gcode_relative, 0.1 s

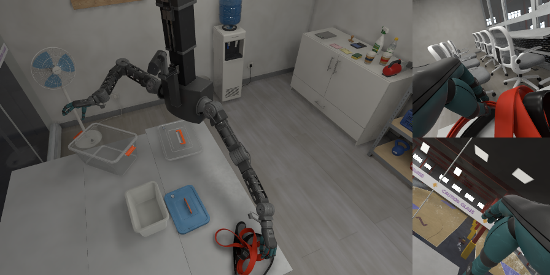R 544 -493 1170, 60 -30 -74, 67 -30 67, 96, tips 15 -12 123, 21 106 124, 4 106 125, -13 107 122. L 515 865 858, 51 7 -86, -53 -76 -37, 5, tips 16 -34 126, 21 -53 126, 5 -54 125, -12 -55 120. Base. Camera 1053 942 2159, -58 -43 -70, -58 82 -3

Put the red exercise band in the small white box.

T1 G91 G1 X-0.1 Y0.4 Z6.3
T2 G91 G1 X0.1 Y-0.5 Z5.9 A0.0 B0.0 C0.0 S0.0
